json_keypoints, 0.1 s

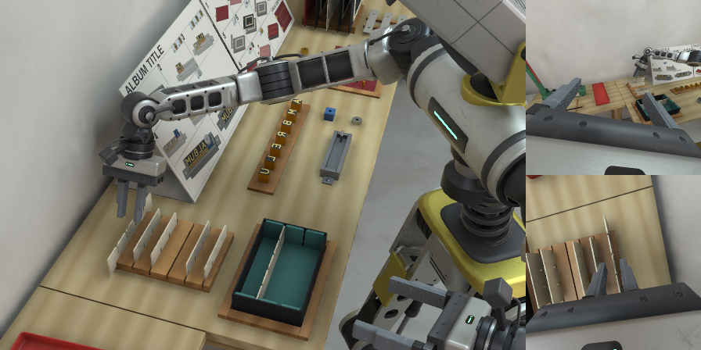R 604 -251 79, 24 35 -91, 82 -57 0, 24. L 356 286 357, 67 -73 -14, -74 -62 -28, 110. Base. Camera 687 748 1051, -25 -71 -66, -95 31 4
{"right": {"points": [575.2, -293.2, 187.8, 585.9, -238.7, 79.2, 621.9, -263.4, 79.1]}, "left": {"points": [275.8, 373.7, 373.7, 307.9, 245.8, 338.6, 403.6, 326.0, 374.8]}, "base": [0.0, 0.0, 0.000]}

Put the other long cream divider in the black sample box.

{"right": {"points": [576.9, -287.4, 171.3, 587.4, -233.8, 62.2, 623.3, -258.5, 62.2]}, "left": {"points": [275.9, 373.8, 373.6, 308.1, 245.9, 338.5, 403.8, 326.0, 374.6]}, "base": [-0.2, 0.0, 0.000]}
